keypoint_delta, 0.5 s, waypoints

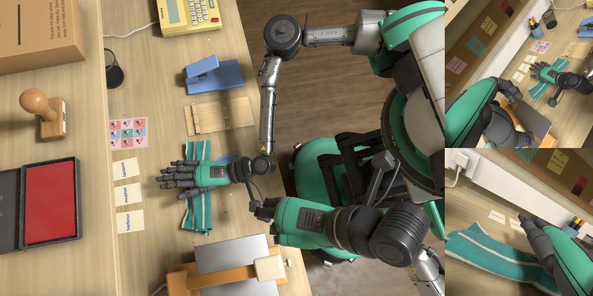R -81 892 199, -49 85 -16, -87 -49 6, 30, tips 56 104 75, 26 143 97, 5 154 102, -17 145 97, -40 123 85. L 122 604 84, 0 100 0, 96 0 -28, 60, tips 15 -9 124, 24 -84 125, 6 -84 125, -10 -41 66, -21 -39 59. Base. Camera 1651, 0 94 35, 100 0 0

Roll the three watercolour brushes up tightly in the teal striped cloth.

R499549499501501501494496504t499500500i500500500m500500500r500500500l500500500 L500499500504501499495501502t500500500i500500500m500500500r500500500l500500500 B500500500
